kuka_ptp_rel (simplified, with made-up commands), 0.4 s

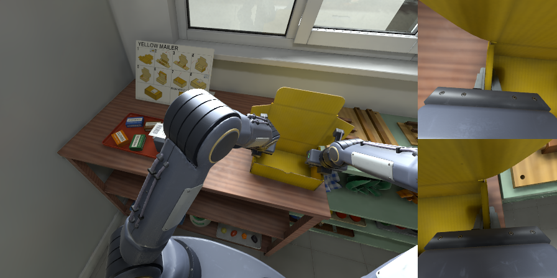R joints -7 26 -10 106 -34 24 23, 539 -240 20, 44 0 -90, 0 -100 0, 9. L joints -51 49 -28 93 -20 30 44, 542 -15 20, 45 0 -90, 0 -100 -1, 9. Torso joints 384. Base. Head 18 48. Camera 46 25 596, 64 21 -74, 32 -95 0

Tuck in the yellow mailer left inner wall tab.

R: PTP_REL {A1 -7.30, A2 1.29, A3 -3.22, A4 1.27, A5 -2.28, A6 -0.25, A7 7.16}
R: GRIP(8.3)
L: PTP_REL {A1 2.00, A2 -3.39, A3 -0.82, A4 4.24, A5 -1.11, A6 -2.55, A7 -2.27}
L: GRIP(8.7)
SET_base({forward 0.0, left -0.2, turn_left -0.06})
